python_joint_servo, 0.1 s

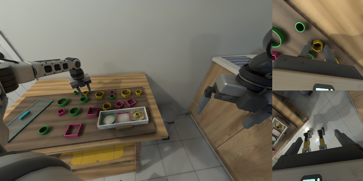R joints 97 40 -81 114 -79 100 -104, 377 -129 1039, 0 0 -100, 0 -100 0, 110. L joints 77 69 -96 63 94 -72 51, 440 545 838, 0 0 -100, 85 -53 0, 44. Torso joints 409. Base. Camera 117 34 1291, 69 30 -66, 40 -92 0
right.servo_j([1.696, 0.699, -1.421, 1.997, -1.386, 1.739, -1.821])
right.gripper.move(0.110)
left.servo_j([1.349, 1.209, -1.674, 1.098, 1.647, -1.261, 0.893])
left.gripper.move(0.044)
torso.move(0.409)
base.move(0.000, 0.000, 0.000)

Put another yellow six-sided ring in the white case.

left.gripper.move(0.026)
